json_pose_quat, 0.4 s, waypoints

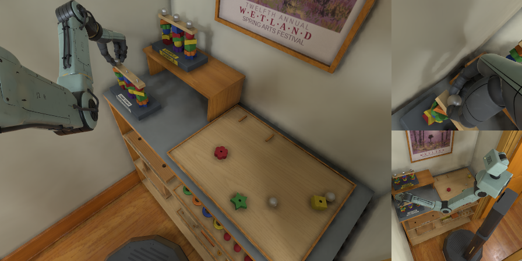R 671 349 177, 2 1 -100, 100 -8 2, 18, tips 19 38 148, 31 75 149, 8 76 149, -14 52 67. Base. Camera 55 -283 678, 59 25 -76, 39 -92 0
{"arm": {"position": [0.671, 0.349, 0.177], "rotation": [0.006, 0.734, 0.679, 0.011], "gripper": 0.018, "thumb": [0.019, 0.038, 0.148], "index": [0.031, 0.075, 0.149], "middle": [0.008, 0.076, 0.149], "ring": [-0.014, 0.052, 0.067]}, "base": [0.000, 0.000, 0.000]}

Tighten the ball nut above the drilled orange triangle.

{"arm": {"rotation": [0.010, 0.752, 0.659, 0.010], "gripper": 0.003, "thumb": [0.020, 0.047, 0.146], "index": [0.030, 0.071, 0.148], "middle": [0.007, 0.069, 0.147]}}
